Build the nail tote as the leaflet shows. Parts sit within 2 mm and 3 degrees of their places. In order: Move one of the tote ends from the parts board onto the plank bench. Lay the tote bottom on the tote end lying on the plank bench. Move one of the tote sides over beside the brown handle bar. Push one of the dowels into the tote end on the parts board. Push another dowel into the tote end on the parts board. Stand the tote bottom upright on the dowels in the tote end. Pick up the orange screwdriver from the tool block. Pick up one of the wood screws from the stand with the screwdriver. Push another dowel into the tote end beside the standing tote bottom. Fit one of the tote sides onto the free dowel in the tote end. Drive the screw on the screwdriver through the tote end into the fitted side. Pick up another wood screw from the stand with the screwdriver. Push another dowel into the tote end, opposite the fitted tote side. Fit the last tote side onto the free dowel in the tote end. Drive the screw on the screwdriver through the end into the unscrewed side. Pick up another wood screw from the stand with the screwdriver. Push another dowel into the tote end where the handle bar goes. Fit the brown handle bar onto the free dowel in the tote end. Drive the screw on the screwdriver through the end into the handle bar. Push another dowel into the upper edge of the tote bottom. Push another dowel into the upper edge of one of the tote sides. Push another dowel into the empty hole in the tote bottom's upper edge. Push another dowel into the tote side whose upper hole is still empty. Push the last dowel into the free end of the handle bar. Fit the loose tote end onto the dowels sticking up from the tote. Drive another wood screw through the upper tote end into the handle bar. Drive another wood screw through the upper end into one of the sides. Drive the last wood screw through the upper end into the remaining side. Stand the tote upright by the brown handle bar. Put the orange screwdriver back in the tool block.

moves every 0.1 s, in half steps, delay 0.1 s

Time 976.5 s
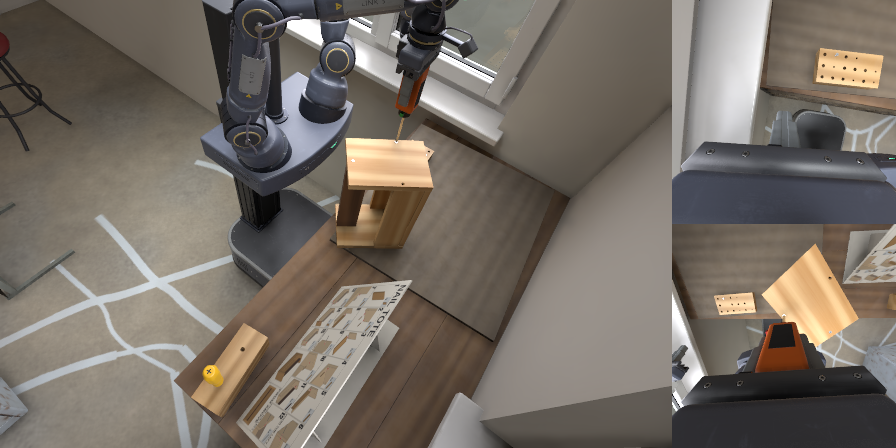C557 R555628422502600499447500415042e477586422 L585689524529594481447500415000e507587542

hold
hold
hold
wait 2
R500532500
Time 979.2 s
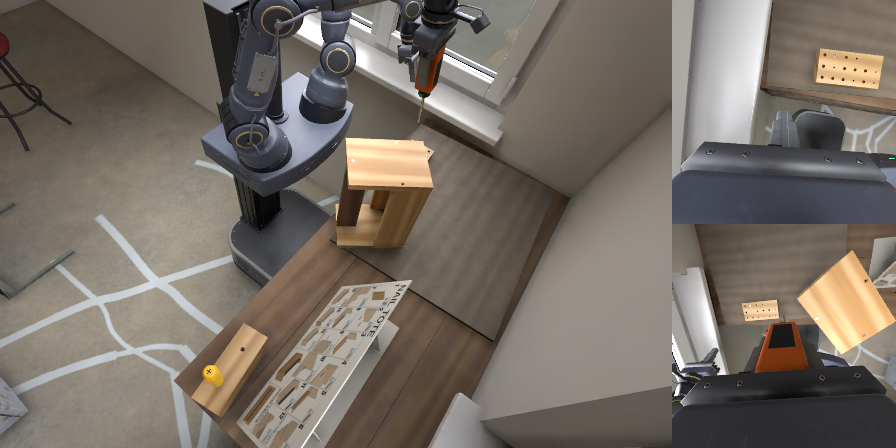C557 R568627438513599501444508417042e485588428 L586689524529594482447500415000e506587542

R549588552500504513500
R549590552500502513500
R552588556500502511500
R555588559500502506500
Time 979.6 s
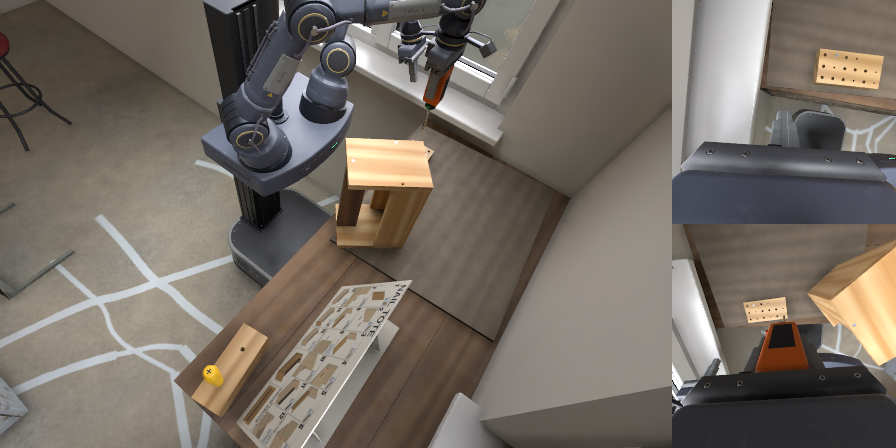C557 R579645450504600500442503418042e500594435 L586689524529594482447500415000e506587542

R554582563500504504500
R553582564
R552582562502504501500
R547584556
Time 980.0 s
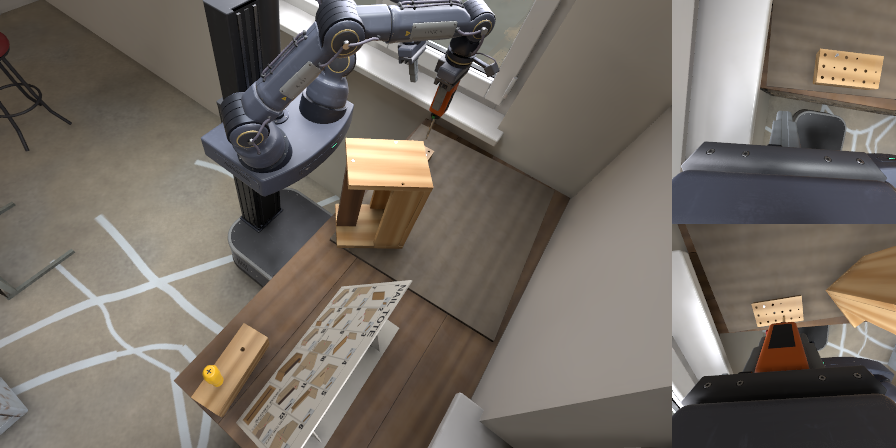C557 R591664463499600500440500420042e515606444 L586689524529594482447500415000e506587542

R541586549501502503500
R526578533
R514572520500502500500
R502548507
